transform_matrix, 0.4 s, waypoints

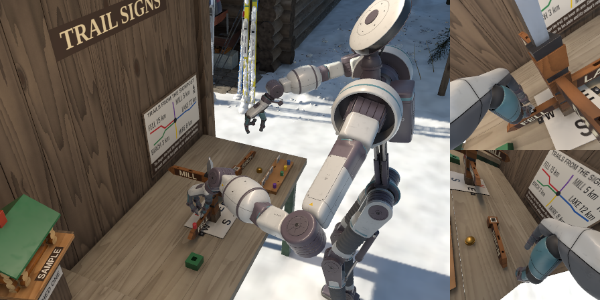R 630 -280 157, 0 1 -100, 77 64 1, 34, tips 21 21 153, 21 95 155, 9 55 93. L 596 405 144, 0 0 -100, -100 -1 0, 0, tips 21 -46 153, 29 -66 155, 6 -68 154. Base. Camera -112 1559 1347, 38 -74 -56, -90 -43 -3
right matrix: -0.643 0.766 0.002 0.630 0.766 0.643 0.007 -0.280 0.004 0.006 -1.000 0.157; gripper: 0.034; thumb: 0.021 0.021 0.153; index: 0.021 0.095 0.155; middle: 0.009 0.055 0.093
left matrix: 0.012 -1.000 0.005 0.596 -1.000 -0.012 -0.001 0.405 0.001 -0.005 -1.000 0.144; gripper: 0.000; thumb: 0.021 -0.046 0.153; index: 0.029 -0.066 0.155; middle: 0.006 -0.068 0.154
base: 0.000 0.000 0.000

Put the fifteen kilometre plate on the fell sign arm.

right gripper: 0.033; index: 0.022 0.095 0.155
left matrix: 0.042 -0.999 0.029 0.596 -0.999 -0.042 -0.004 0.401 0.005 -0.029 -1.000 0.139; thumb: 0.026 -0.073 0.142; index: 0.029 -0.047 0.147; middle: 0.006 -0.060 0.150
